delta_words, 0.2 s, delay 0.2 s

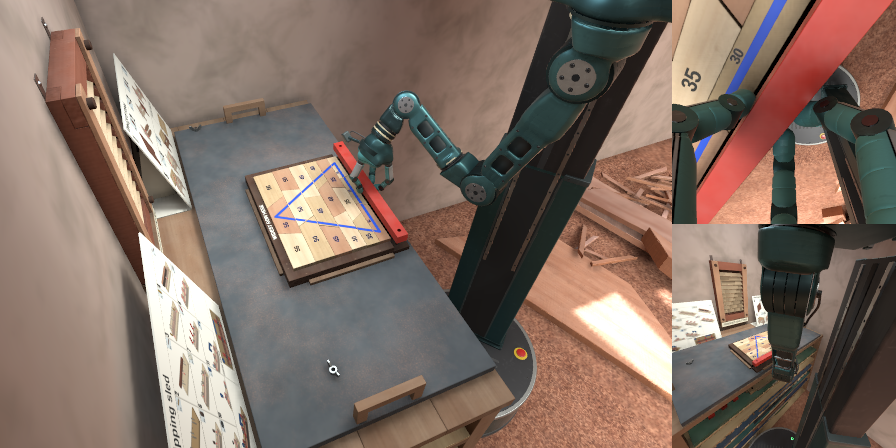R 102 791 911, -4 100 0, 90 3 43, 26, tips 0 -33 154, 14 8 149, -12 7 148. Base. Camera 872, 0 72 69, 100 -1 0

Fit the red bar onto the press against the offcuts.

R left 3 up 1 near 2 cw 2 close 15t500526491i491494495m507495496 B500500500
